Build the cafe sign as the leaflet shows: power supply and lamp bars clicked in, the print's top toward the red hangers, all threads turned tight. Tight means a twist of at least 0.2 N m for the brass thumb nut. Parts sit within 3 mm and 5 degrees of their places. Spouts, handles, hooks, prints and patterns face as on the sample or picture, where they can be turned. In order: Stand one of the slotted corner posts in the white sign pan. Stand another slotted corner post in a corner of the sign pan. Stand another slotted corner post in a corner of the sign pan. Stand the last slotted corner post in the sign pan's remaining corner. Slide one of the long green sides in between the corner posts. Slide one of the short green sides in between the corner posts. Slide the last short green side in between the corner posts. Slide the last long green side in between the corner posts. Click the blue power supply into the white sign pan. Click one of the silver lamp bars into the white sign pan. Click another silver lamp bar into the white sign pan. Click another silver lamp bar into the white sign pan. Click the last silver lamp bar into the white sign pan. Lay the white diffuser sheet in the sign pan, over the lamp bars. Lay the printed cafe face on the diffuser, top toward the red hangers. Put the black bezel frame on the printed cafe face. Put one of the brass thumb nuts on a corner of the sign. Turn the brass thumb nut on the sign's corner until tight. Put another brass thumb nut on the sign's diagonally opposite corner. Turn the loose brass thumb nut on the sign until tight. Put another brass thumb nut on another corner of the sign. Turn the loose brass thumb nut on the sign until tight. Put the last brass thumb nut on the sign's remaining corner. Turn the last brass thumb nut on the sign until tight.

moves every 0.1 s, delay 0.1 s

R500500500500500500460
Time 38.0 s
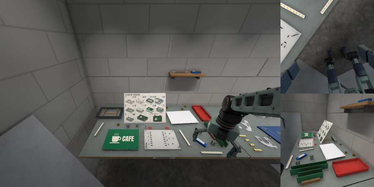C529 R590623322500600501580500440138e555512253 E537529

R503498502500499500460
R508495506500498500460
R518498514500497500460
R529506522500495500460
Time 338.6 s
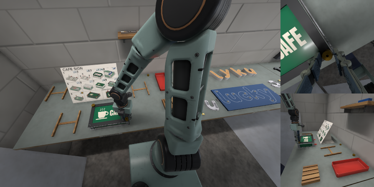C551 R474650318501600500600499496032e520508299 E492550

R500500500500447500500
R500500500500446500500e514507515
R499500500500446500500
R500500500500446500500
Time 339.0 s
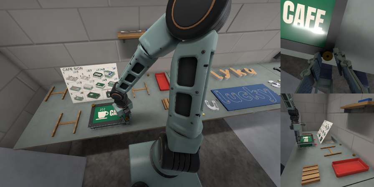C551 R474650318501600500572499569032e525510305 E492550

R500500500500446501500e517511516
R500500500500446501500
R500500500501446500500e518514518
R499500500501445500500
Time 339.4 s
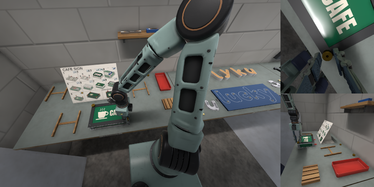C551 R474650318500600501499499600032e532514311 E492550

R500500500500447500500
R500500500500447500500
R499500500500446501500e519520520
R500501500500446501500
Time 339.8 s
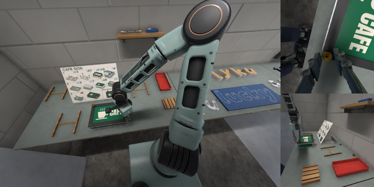C551 R474650318500600501427499568032e540521319 E492550

R500501500501446500500
R500500500501446500500e515522516
R499500500500446500500
R500500501500446501500
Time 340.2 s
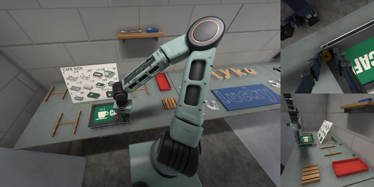C551 R474650318499600500400499495032e547530327 E492550

R500500500501446501500
R501500499501450500500e509520512
R500500499500469500500
R499500500500488500500
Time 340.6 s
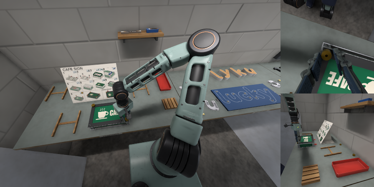C551 R474650318499600500430499428032e552539333 E492550

hold
R500500500500500500467
hold
hold
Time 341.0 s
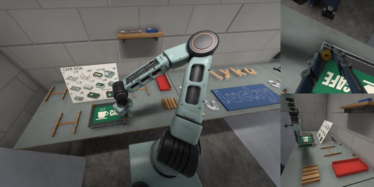C551 R474650318499600500434499425032e553541334 E492550

hold
hold
hold
hold
